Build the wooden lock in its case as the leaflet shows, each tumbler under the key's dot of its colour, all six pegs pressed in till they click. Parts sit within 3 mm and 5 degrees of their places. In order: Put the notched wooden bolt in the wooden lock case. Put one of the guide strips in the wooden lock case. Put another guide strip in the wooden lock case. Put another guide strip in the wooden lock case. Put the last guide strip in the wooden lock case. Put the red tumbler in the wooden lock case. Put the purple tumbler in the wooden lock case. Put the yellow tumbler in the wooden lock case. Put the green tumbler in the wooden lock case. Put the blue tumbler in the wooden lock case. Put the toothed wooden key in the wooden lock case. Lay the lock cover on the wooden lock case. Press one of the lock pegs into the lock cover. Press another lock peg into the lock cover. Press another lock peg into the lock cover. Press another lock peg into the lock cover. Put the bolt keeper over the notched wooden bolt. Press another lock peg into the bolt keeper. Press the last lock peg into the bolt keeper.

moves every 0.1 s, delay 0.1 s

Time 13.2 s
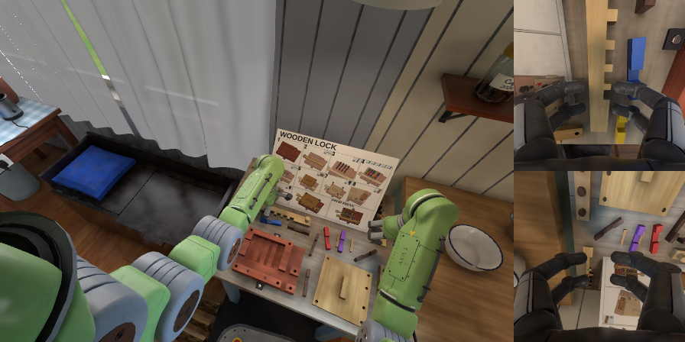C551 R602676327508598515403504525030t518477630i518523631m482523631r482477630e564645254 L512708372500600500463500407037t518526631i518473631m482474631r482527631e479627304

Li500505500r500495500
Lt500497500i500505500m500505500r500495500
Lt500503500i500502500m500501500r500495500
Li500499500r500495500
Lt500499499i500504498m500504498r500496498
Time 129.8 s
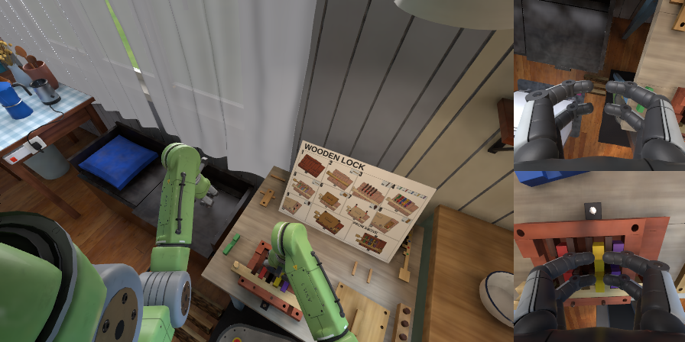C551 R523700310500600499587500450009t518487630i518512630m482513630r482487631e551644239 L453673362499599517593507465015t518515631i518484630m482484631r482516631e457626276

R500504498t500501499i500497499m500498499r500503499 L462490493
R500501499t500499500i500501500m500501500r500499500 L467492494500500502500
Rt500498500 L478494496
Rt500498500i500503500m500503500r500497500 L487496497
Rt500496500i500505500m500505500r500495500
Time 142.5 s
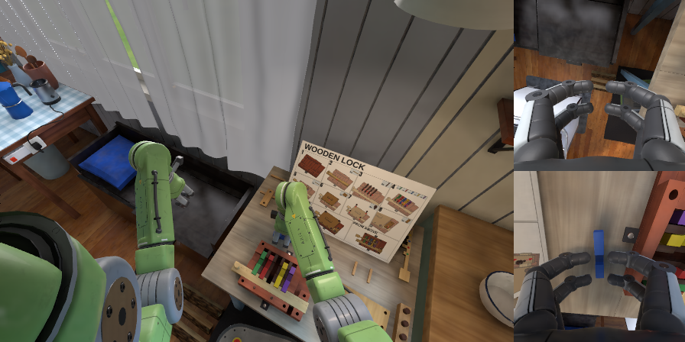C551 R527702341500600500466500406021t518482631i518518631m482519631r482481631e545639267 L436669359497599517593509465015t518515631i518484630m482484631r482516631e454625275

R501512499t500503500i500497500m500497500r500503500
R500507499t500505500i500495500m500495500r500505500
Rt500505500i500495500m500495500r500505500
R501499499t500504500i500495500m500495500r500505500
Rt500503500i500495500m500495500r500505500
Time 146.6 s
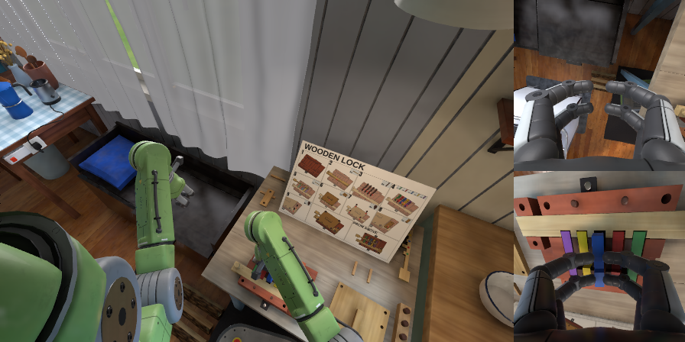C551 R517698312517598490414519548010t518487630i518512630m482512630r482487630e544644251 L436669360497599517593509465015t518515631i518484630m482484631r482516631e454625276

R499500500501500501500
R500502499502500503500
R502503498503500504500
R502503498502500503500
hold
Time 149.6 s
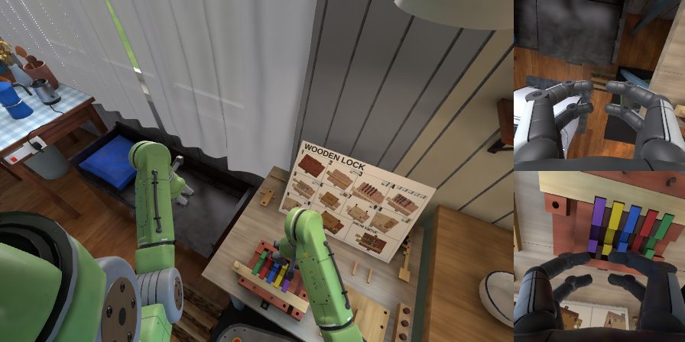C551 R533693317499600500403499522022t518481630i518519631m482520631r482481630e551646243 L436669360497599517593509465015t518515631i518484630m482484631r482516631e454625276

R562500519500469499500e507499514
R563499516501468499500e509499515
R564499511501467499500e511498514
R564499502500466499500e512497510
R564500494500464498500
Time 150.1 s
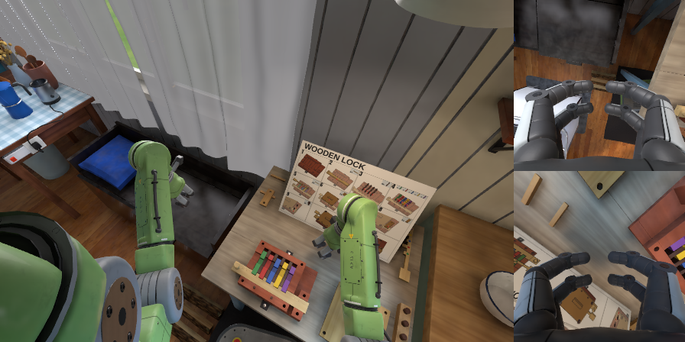C551 R570693325499600500409499458022t518481631i518519631m482519630r482481630e557644251 L436668359497599517593509465015t518515631i518484630m482484631r482516631e454625275

R563500484501463498500
R561499477501462499500
R559500472500462499500
R558500471500462498500
R557500472500462498500
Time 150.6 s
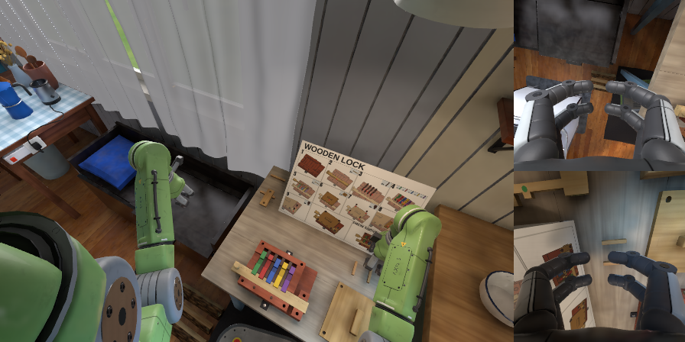C551 R600693315499600501452500412022t518481631i518519631m482519630r482481630e562643250 L436668360497599517593509465015t518515631i518484630m482484631r482516631e453625276

R556500475500461499500
R553500484500461499500
R548499494501461499500
R543499505502460499500
R538499515503460500500
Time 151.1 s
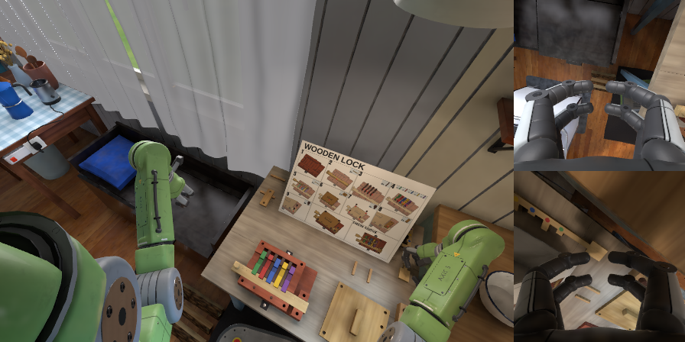C551 R628693307498600501523502403022t518481631i518519631m482519630r482481630e572639253 L436668360497599517593509465015t518515631i518484630m482484631r482516631e453625276

R534499524503461501500
R531499530502462502500
R527500533502462502500
R520503532502465502500
R503511527502476501500
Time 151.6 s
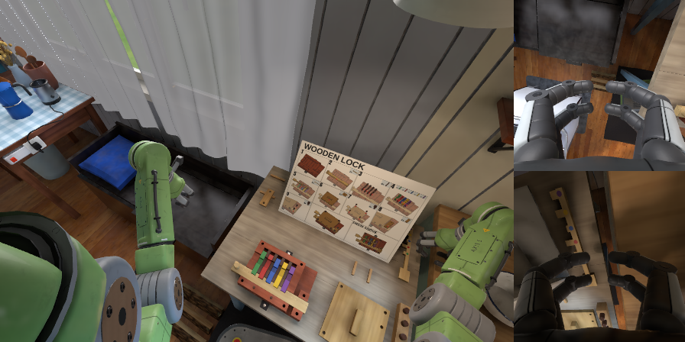C551 R645694323492600501585508447022t518481631i518519631m482519630r482481630e594625271 L435668359497599517593509465015t518515631i518484630m482484631r482516631e453625275

R487517521502489500500
R482515513
R486509507501499499500
R492504502
R497501500
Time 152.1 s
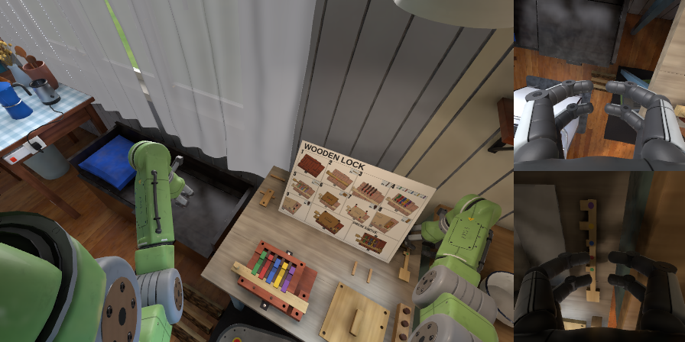C551 R640700330491600501590508457022t518481631i518519631m482519630r482481630e593624275 L435668359497599517593509465015t518515631i518484630m482484631r482516631e453625275

hold
hold
hold
hold
hold
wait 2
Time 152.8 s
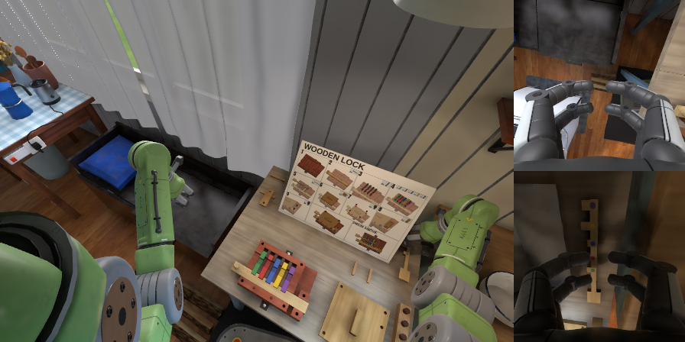C551 R640701330491600502590508457022t518481631i518519631m482519630r482481630e592625274 L435668359497599517593509465015t518515631i518484630m482484631r482516631e453625275

hold
hold
R498499500
hold
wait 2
R498503501
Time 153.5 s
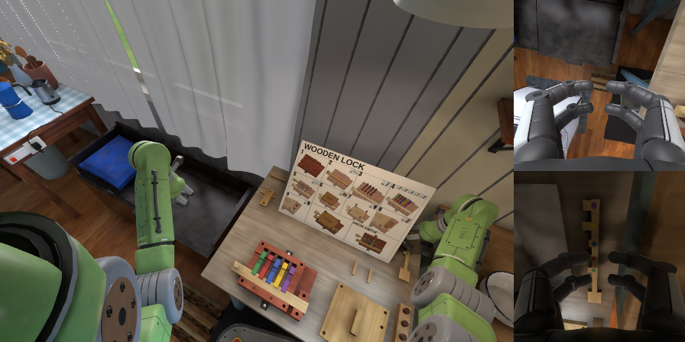C551 R640701331491600502590508457022t518481631i518519631m482519630r482481630e592625274 L435668359497599517593509465015t518515631i518484630m482484631r482516631e453625275

R496508503501500500500
R494512504
R494515504502500499500
R496512503
R497508501t500503500i500497500m500498500r500503500
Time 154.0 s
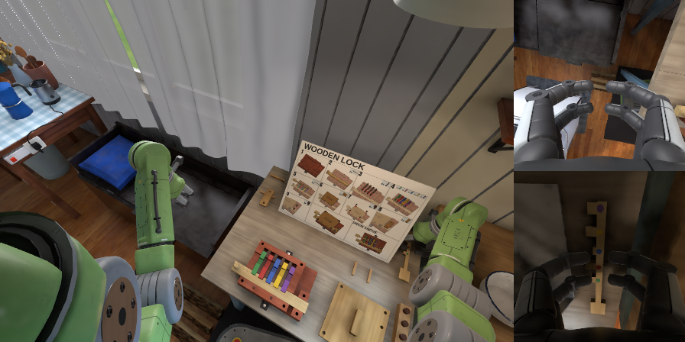C551 R638707333492600503590509457022t518481631i518519631m482519630r482481630e592625275 L435668359497599517593509465015t518515631i518484630m482484631r482516631e453625275

Rt500505500i500495500m500495500r500505500
R499501498t500505500i500495500
R500499499t500504500i500495500m500495500r500505500
Rt500503500i500495500m500495500r500505500
Rt500498500i500499499m500495500r500505500
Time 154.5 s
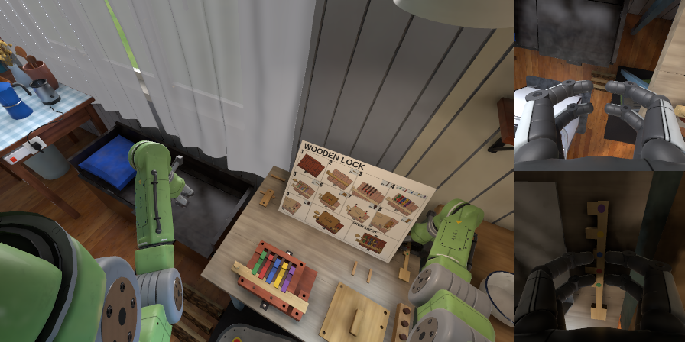C551 R637708333492600504590509457012t518486631i518514631m482514630r482487630e592625276 L435668359497599517593509465015t518515631i518484630m482484631r482516631e453625275

Ri500500499m500495500r500505500
Rt500500499i500498499m500499500r500501500
Rt500504498i500493497m500495497r500505497
hold
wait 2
R499499499
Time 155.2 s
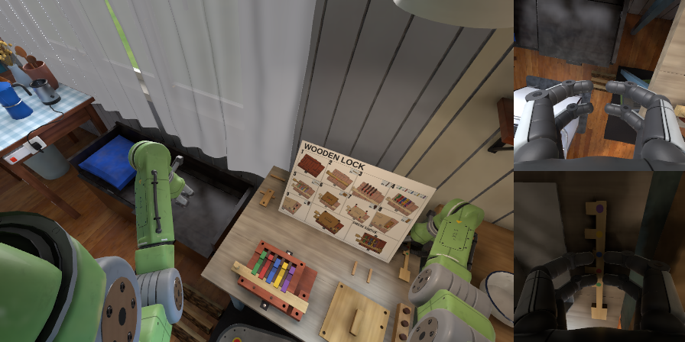C551 R638708333492600504590509457011t518486630i518513631m482512631r482489630e592625276 L435668359497599517593509465015t518515631i518484630m482484631r482516631e453625275

R501492497
R506484495499500499500
R516471490498500497500t500504498i500494497m500494497r500506497
R523461485498501496500
R519461479498507496500t500506497i500492496m500493496r500507496
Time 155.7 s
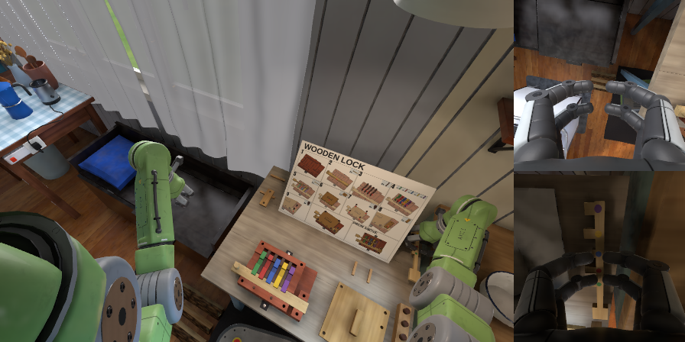C551 R642699330495600502590505457010t518486631i518512630m482511630r482490630e592625274 L435668359497599517593509465015t518515631i518484630m482484631r482516631e453625275

R507468476497515496500m500492495r500508495
R488481475497526498500t500507496i500491495m500491495
R471493476498535500500i500490495r500509495
R463499476499538500500t500508495i500489494m500489494r500510494
R461499477499538500500
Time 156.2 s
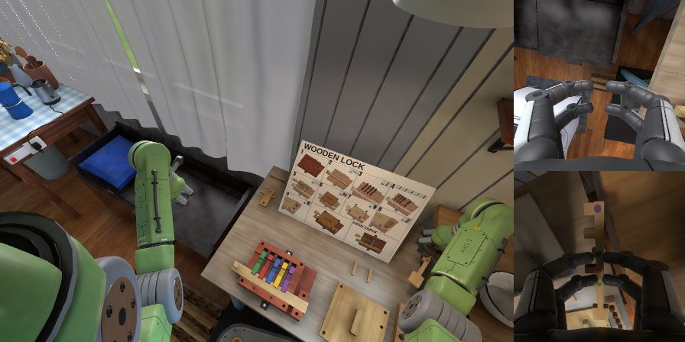C551 R638688318500600501563500423010t518486631i518512630m482511630r482490630e585630265 L435668359496599517593509465015t518515631i518484630m482484631r482516631e453625276

R457500480499539501500t500509494i500488493m500488493r500511494
R452500485500538501500t500510494i500487492m500487492r500512493
R445500495500535501500
R440500505499532501500
R439501513499526501500
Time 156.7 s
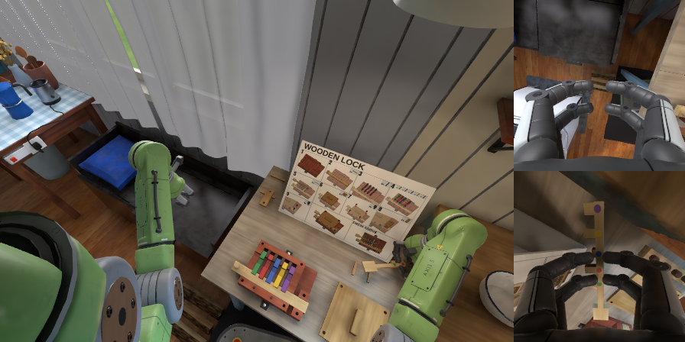C551 R610688312501600500494501400010t518486631i518512630m482512630r482490630e565640251 L436668360496599517593509465015t518515631i518484630m482484631r482516631e453625276

R440501519499521501500
R440500522500519501500
R440500522500518502500
R440500519501516501500
R439500514502514500500
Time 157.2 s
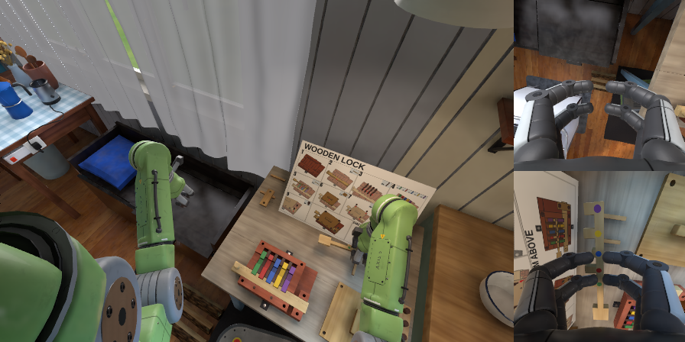C551 R578688323501600500460500408010t518486631i518512630m482512630r482490630e558642250 L436668360496599517593509465015t518515631i518484630m482484631r482516631e454625276

R437499507503510500500t500511493
R436499501504507499500
R437500494506503498500
R438500487506499498500
R438500483507497498500
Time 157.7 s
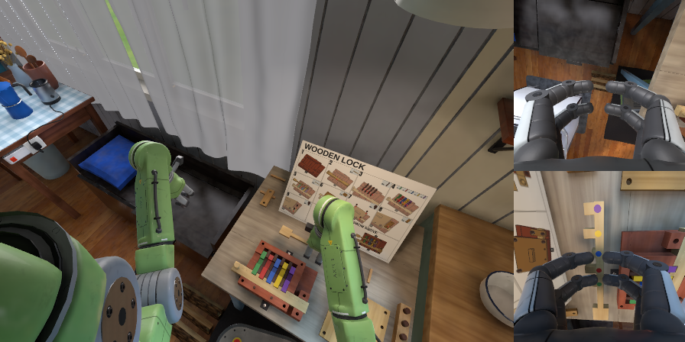C551 R544688323506599508452510413010t518486631i518512630m482512630r482490630e552644244 L436669360497599517593509465015t518515631i518484630m482484631r482516631e454625276

R439501482507497497500
R440502482507497497500
R444505483506496498500
R459515488504497499500
R475525492503498500500
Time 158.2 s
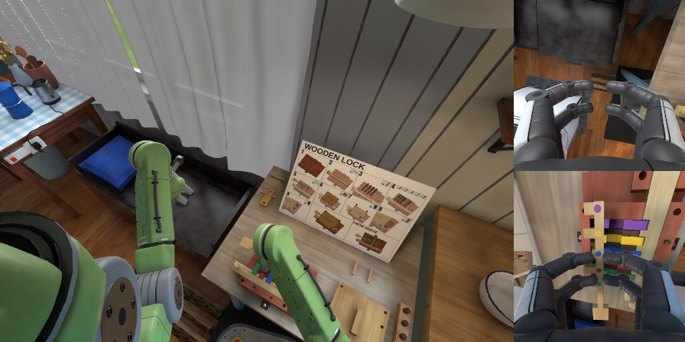C551 R517689316512597519457522412010t518486631i518512630m482512630r482490630e550645240 L436668360497599517593509465015t518515631i518484630m482484631r482516631e454625276

R488523495
R496515498
R500507499
hold
hold
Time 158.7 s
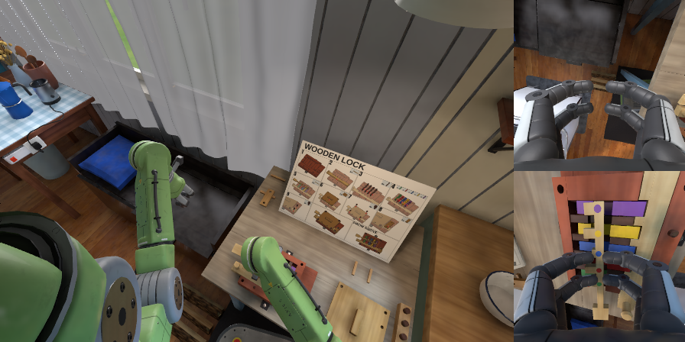C551 R512698314511597521458524412010t518486631i518512630m482512630r482490630e550646239 L436669360497599517593509465015t518515631i518484630m482484631r482516631e454625276

Rt500511492r500512494
hold
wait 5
R501500499
hold
hold
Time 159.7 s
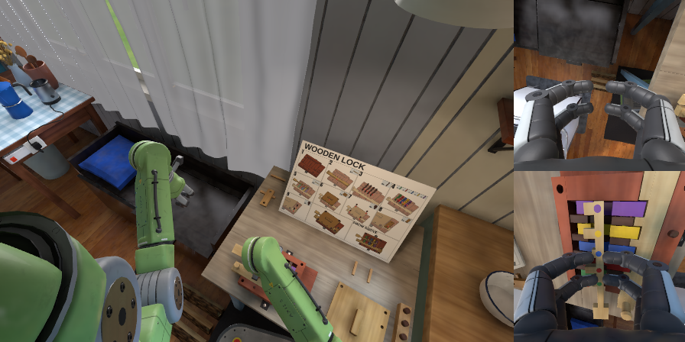C551 R512698314511597521458524412010t518486631i518512630m482512631r482490631e550646239 L436669360497599517593509465015t518515631i518484630m482484631r482516631e454625276

R501500499
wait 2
R501499499498503501500
R501500498497506502500
R501502499498504502500
R501504499
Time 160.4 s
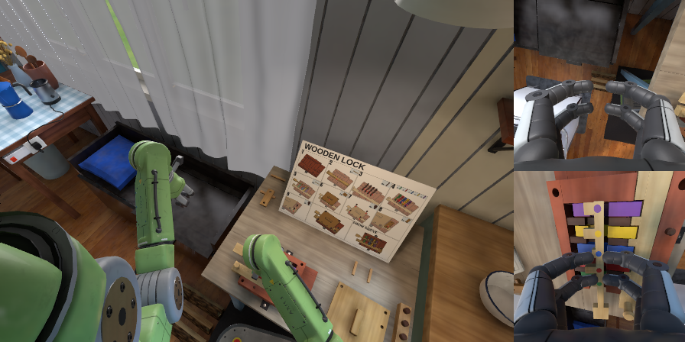C551 R512699314510598518454521414010t518486631i518512630m482512631r482490631e550646240 L436669360497599517593509465015t518515631i518484630m482484631r482516631e454625276

R500503498
R499501497
R499500497t500511491i500487493r500511494
R500500498
R500501499498500501500
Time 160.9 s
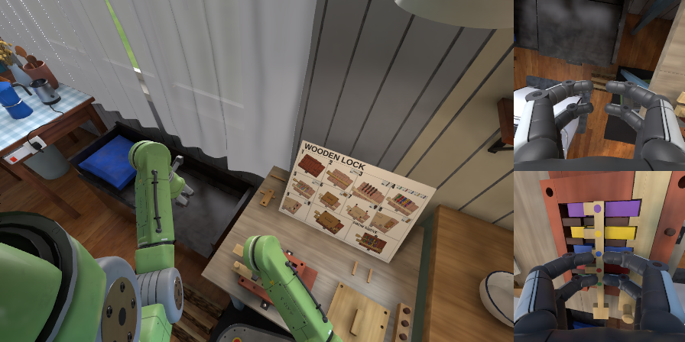C551 R512700314510598518453520414010t518486630i518512630m482512631r482490631e550646240 L436668360497599517593509465015t518515631i518484630m482484631r482516631e454625276

R501502499496500502500
R501501500495500503500
R501501500494500504500
R501501500493500504500
R501501500494500504500
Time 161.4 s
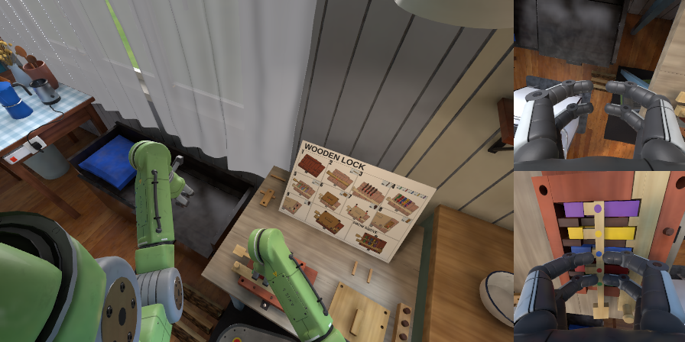C551 R512701313504600507453509412010t518486630i518512631m482512631r482490630e549646243 L436669360497599517593509465015t518515631i518484630m482484631r482516631e454625276

R501500500496500502500
hold
hold
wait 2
Rt500506496i500493496m500493496r500505497
Rt500500501i500499500m500499500r500501500
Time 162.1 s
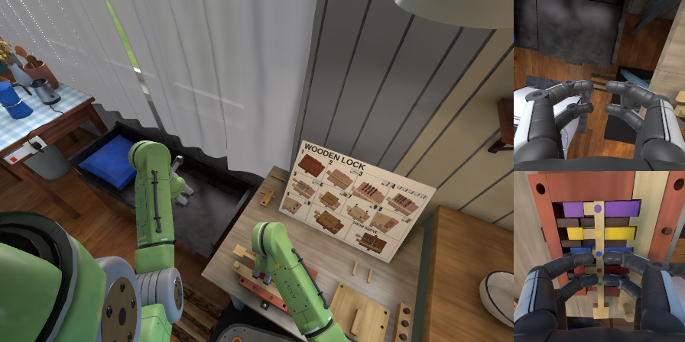C551 R512701314503600504452505412010t518486630i518512631m482512631r482490630e548646244 L436669360497599517593509465015t518515631i518484630m482484631r482516631e454625276

Rt500499500i500501500m500501500r500499500
Rt500498500i500502500m500502500r500498500
Rt500497499i500503500m500503500r500497500
Rt500495500i500506500m500507500r500491500
Rt500497500
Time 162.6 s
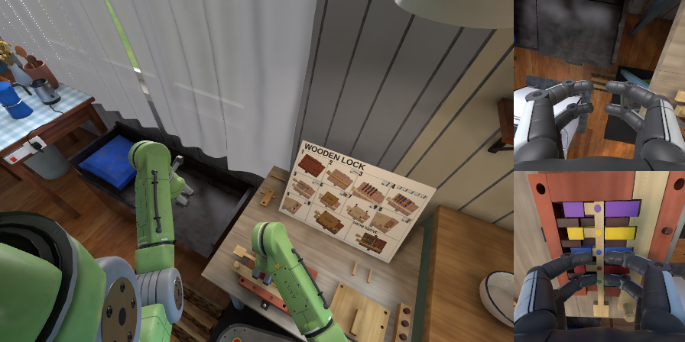C551 R512701314503600504452505412015t518483630i518514631m482514631r482488631e548646244 L436669360497599517593509465015t518515631i518484630m482484631r482516631e454625276

Rr500494500
Rm500501500
hold
R500495499
R500486499499500501500
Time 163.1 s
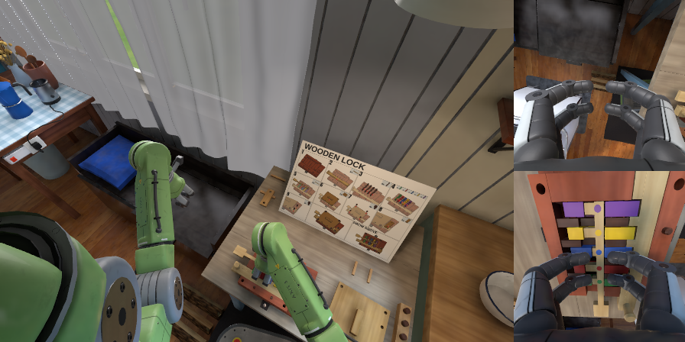C551 R512701314503600504452505412022t518481630i518519631m482519631r482481631e548646244 L436669360497599517593509465015t518515631i518484630m482484631r482516631e454625276

R501476499498500501500t500500501
R501467499498500502500
R501468500498501502500
R501476500498501501500e496497508
R501487499e497499506
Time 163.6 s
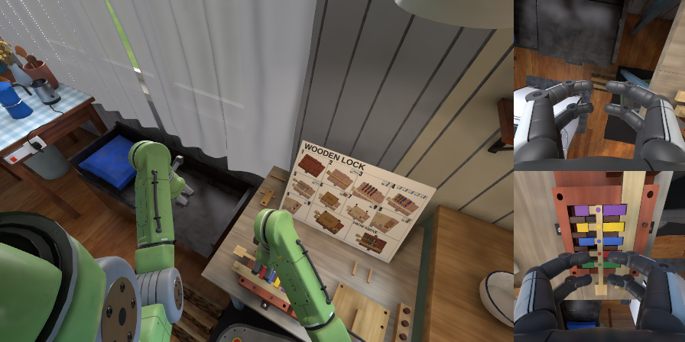C551 R512687314500600501452501412022t518481631i518519631m482519631r482481631e547644246 L436668360497599517593509465015t518515631i518484630m482484631r482516631e454625276

Re498499503
R500498499
hold
hold
B497501497
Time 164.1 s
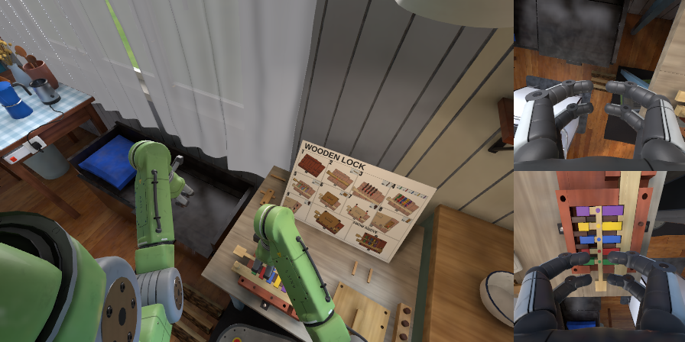C551 R512685314500600500452500412022t518481631i518519631m482519631r482481631e547643248 L436668360497599517593509465015t518515631i518484630m482484631r482516631e454625276

B488505489
B474511477
L498498495501500500500 B462517466
B453520459
R497498495 B447523454
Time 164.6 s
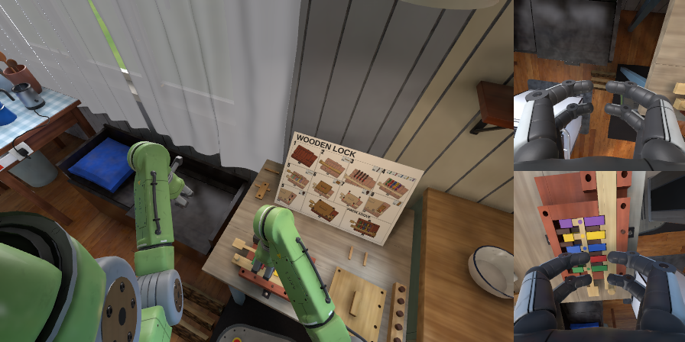C552 R511685312499600500452499412022t518481631i518519631m482519631r482481631e546643248 L435668358496598517593510465015t518515631i518484630m482484631r482516631e453625274

B446524453
B449523455
B456519460
B466515469
B478510480
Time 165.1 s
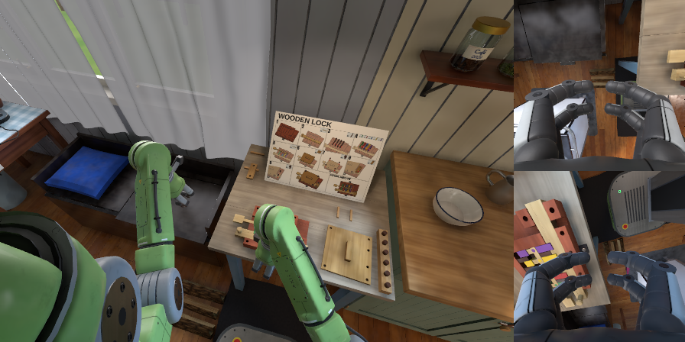C551 R513685315500600500452500412022t518481631i518519631m482519631r482481631e549643252 L436668361497598518593509465015t518515631i518484630m482484631r482516631e456625279

B490504491
hold
hold
hold
hold
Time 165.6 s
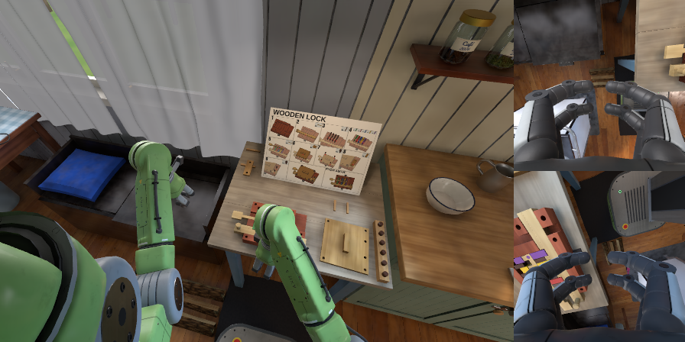C551 R512685313500600500452500412022t518481631i518519631m482519631r482481631e546643247 L436668359496598517593510465015t518515631i518484630m482484631r482516631e453625275

hold
hold
hold
hold
hold
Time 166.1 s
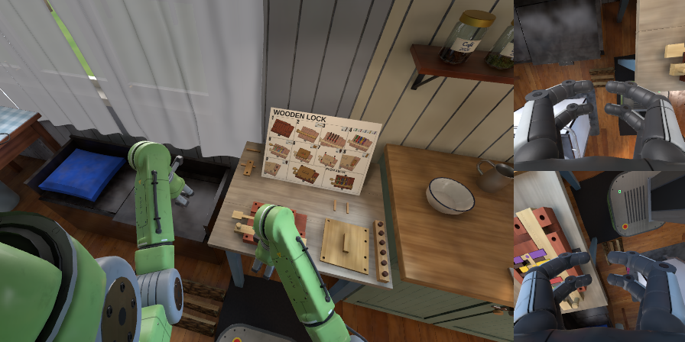C551 R512685314500600500452500412022t518481631i518519631m482519631r482481631e547643248 L436668360497598517593509465015t518515631i518484630m482484631r482516631e454625276

R507501501500496500500t500497500i500504500m500504500r500496500
R514501503500490500500
R526503506500481500500r500497500
R537505509500473500500
R544506512501468500500
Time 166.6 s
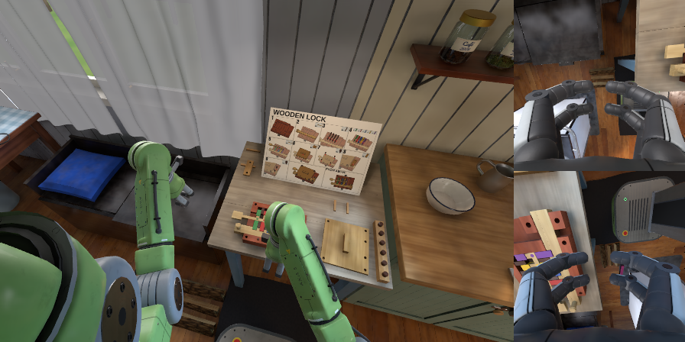C551 R521686316500600500471499404028t518478631i518522631m482522631r482478631e548643247 L436668359497598517593509465015t518515631i518484630m482484631r482516631e454625275

R547506513501466500500
R549506514501465500500
R549507514500465499500
R549507514501464499500
R549506514501464499500
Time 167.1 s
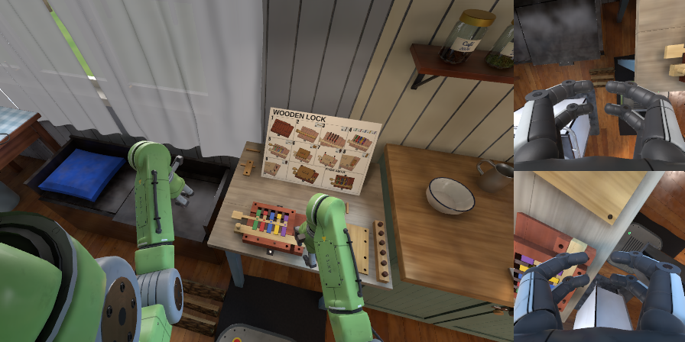C551 R546690324499600499535500406028t518478631i518523631m482523631r482478631e552642248 L436668360497598517593509465015t518515631i518484630m482484631r482516631e454625275

R549506514501465499500
R548506513501465499500
R547506513501466499500
R544506513501467499500
R536508511501473499500
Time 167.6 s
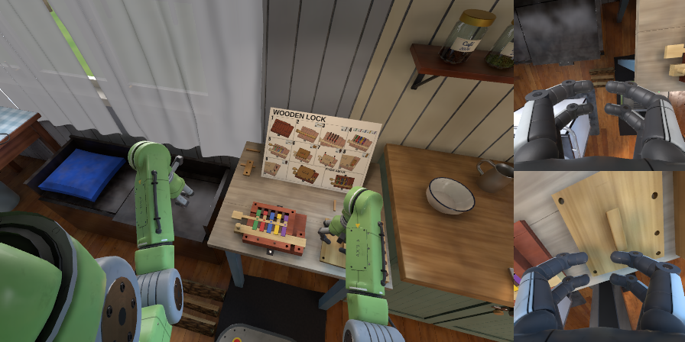C551 R572694332499600499585501447028t518478631i518523631m482523631r482478631e557640256 L435668359497598517593509465015t518515631i518484630m482484631r482516631e454625275

R527511507501480499500
R515511504501489499500
R505510501501496499500
R501505500
R500501499500500500500
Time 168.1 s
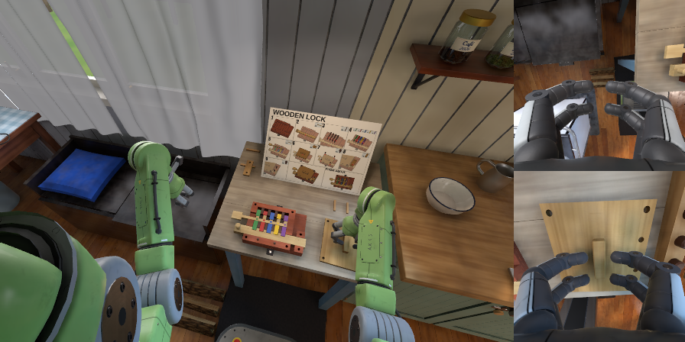C551 R582700335500600500596500471028t518478631i518523631m482523631r482478631e561639260 L435668359496598517593509465015t518515631i518484630m482484631r482516631e454625275

hold
hold
hold
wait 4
R499499498
hold
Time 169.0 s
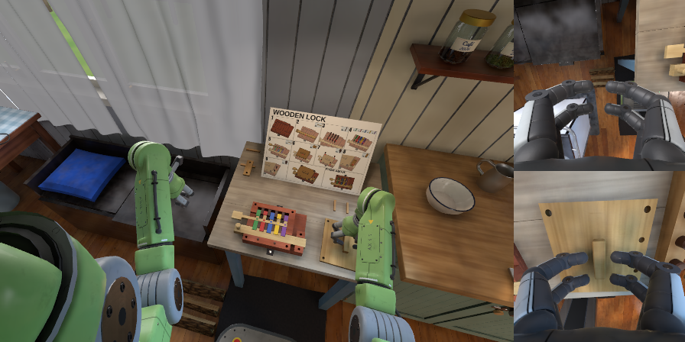C551 R582700335500600500596500470028t518478631i518523631m482523631r482478631e561639261 L435668359496598517593509465015t518515631i518484630m482484631r482516631e454625275

hold
hold
R500507499
R500513499500499500500
R500514499
R500511500t500505500i500497500m500497500r500503500
